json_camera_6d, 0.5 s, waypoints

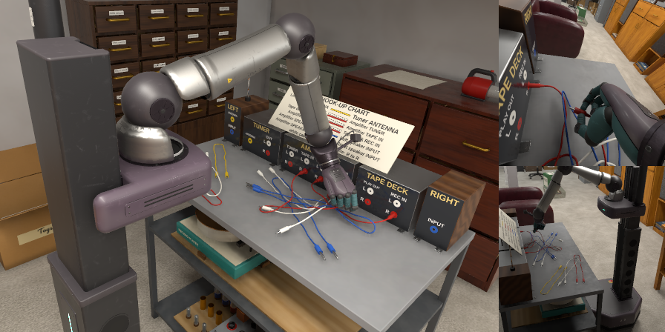R 291 124 1186, 23 81 54, 25 48 -84, 0, tips 17 35 106, 19 56 108, 6 45 63, -10 43 55, -22 42 51. Base. Camera 697, 6 -89 -46
{"arm": {"position": [0.291, 0.124, 1.186], "rotation": [0.940, -0.328, 0.093, 0.251, 0.482, -0.839], "gripper": 0.000, "thumb": [0.017, 0.035, 0.106], "index": [0.019, 0.056, 0.108], "middle": [0.006, 0.045, 0.063], "ring": [-0.010, 0.043, 0.055], "little": [-0.022, 0.042, 0.051]}, "base": [0.000, 0.000, 0.000]}

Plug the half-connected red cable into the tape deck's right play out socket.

{"arm": {"position": [0.325, 0.135, 1.230], "rotation": [0.722, -0.492, 0.487, 0.681, 0.376, -0.629], "gripper": 0.000, "thumb": [0.017, 0.043, 0.101], "index": [0.021, 0.047, 0.102], "middle": [0.006, 0.045, 0.063], "ring": [-0.010, 0.044, 0.055], "little": [-0.022, 0.042, 0.051]}, "base": [0.000, 0.000, 0.000]}
